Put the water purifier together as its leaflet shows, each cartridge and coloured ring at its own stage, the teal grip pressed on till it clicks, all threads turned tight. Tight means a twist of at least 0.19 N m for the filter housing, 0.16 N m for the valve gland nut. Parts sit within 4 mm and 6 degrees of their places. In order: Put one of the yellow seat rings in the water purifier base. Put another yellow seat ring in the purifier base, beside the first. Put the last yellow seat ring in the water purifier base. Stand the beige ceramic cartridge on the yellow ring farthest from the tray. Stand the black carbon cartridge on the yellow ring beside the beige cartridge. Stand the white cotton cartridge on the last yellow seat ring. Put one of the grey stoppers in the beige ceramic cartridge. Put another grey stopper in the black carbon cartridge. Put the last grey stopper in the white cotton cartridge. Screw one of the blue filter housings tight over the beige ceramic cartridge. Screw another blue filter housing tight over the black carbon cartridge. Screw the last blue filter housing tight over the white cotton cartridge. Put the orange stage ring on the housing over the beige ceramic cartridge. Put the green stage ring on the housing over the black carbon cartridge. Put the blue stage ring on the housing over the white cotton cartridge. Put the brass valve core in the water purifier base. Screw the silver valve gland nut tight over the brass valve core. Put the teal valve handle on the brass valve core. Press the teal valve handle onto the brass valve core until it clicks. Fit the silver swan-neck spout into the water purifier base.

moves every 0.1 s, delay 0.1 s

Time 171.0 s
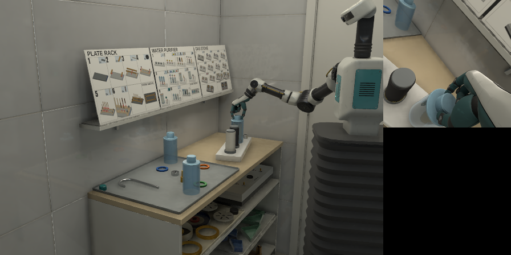C514 R570617788500600500405500530018t515525624i517572625m506544564r490542557l478541551e659587738

R501499499500551500500t502523493i501476493r500501499
R501499499500555500500t502521494i501478494
R502499499500557499500t502520495i501479495
R503499499500558499500t502518495i503481495
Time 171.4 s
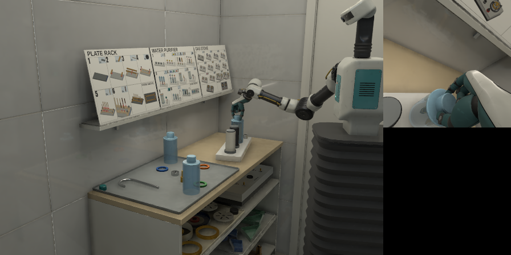C514 R570617788499600499449500586019t516525624i515573625m506545563r490543556l478542551e649595729

R503499499500558499500t501516496i502482496
R504499499500555498500t500514496i502484496
R504499498500552498500t499516496i501483496
R504499498500548498500t498517495i501481495
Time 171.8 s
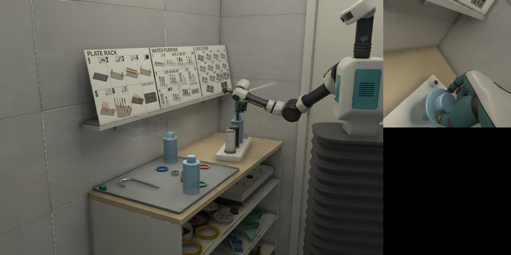C514 R570618789499600500522501598019t519525624i516573625m506545563r490543556l478542551e629591718

R504499497500541499500t498521494i502477494
R504499497499533499500t498523493i502476493
R504499497499527499500t499518496i502482496
R504498496499517499500t499506499i500494499
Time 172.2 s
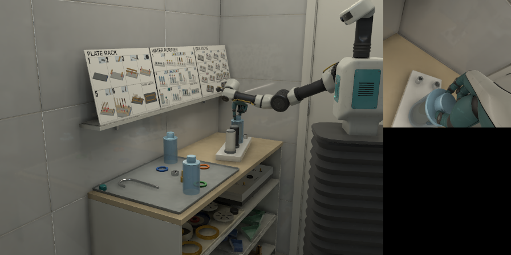C514 R569618789499600500565500576019t518524624i515572625m506545563r490543556l478542551e615575716

Rt500499500i500502500
R504499496499492500500t500497500i500504500
R504499496499481500500
R503499497500473500500
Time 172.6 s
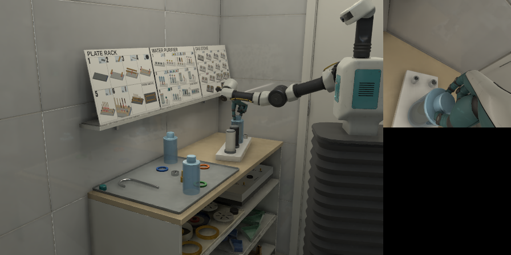C514 R570618788500600500561500579024t519522625i516576625m506545563r490543556l478542551e617578716

R501498499500466500500t499498500i500499500m500500501
R501499499500459500500t498497500m500499505r500498503l500499501
R501499499500453500500m500499506r500497503
R501498498500447500500
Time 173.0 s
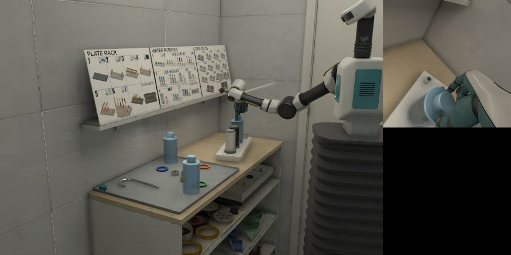C514 R570618788500600500512500599026t517519625i516576625m506544567r490541558l478541552e632593719

R501497498500444501500r500500502l500500501
R501497498500443501500i499498500r500500502l500500502
R501498498500443501500
R500498498499443500500i500497500r500500501
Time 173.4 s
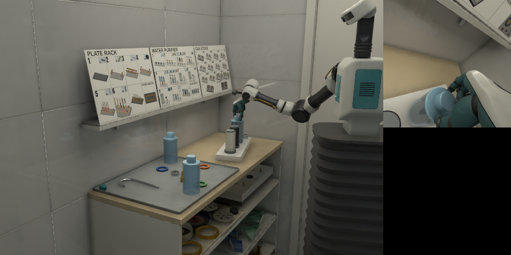C514 R571618788501600500439500579027t517518625i514577625m506544569r490540560l478541554e652594730

R500498498499446501500r500501501l501500502
R501498499499450501500i501496500
R501498500499454501500t498507500i501498500m500500505r500500505l501498505
R501497500499458501500t498504499i500495499
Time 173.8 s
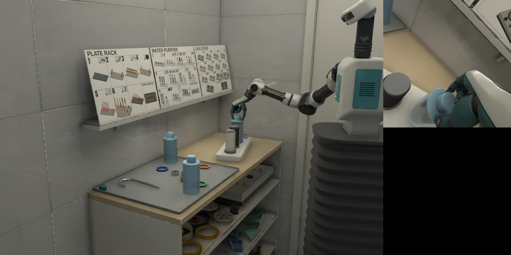C514 R570618788501600501402501520026t517519625i515576626m506544570r490541562l479540556e658586739

R501497499499464501500t500513497i502485497m500500502r500500502l500499502
R501498499500478501500t501521494i503476494m500500497r500500497l500501498
R501498498t502528491i504470491r500500497l501500497
R502497498500499500500m500500497r500500497l501501497
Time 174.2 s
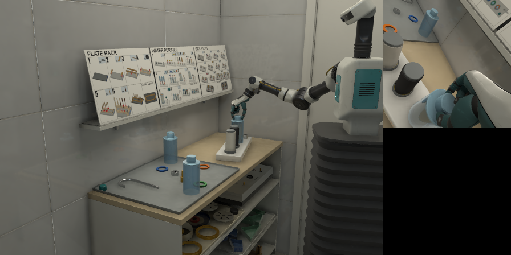C514 R570618788500600500401500487019t516524624i515572625m506544570r490540563l479539557e652581740

Rt502530490i504471490m500500497r500500497l501501498
Rm500500497l500501498
R501498499500507500500m500500497r500500497l500500498
R501498498500519500500i504470490m500500497l500500498
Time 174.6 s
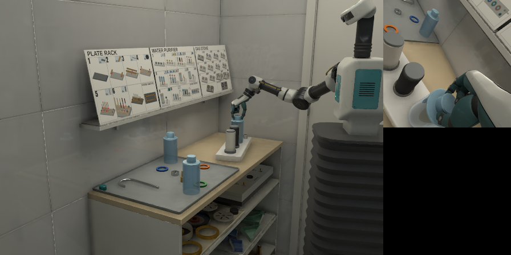C514 R570618788500600500401500490019t516524624i516572625m506544567r490540560l479540554e652581740

R501498498500531500500m500500497r500501497l500501498
R501498498500540500500
R501498499500544500500m500501498l500501498
R501498499500546500500t505528490r499501499
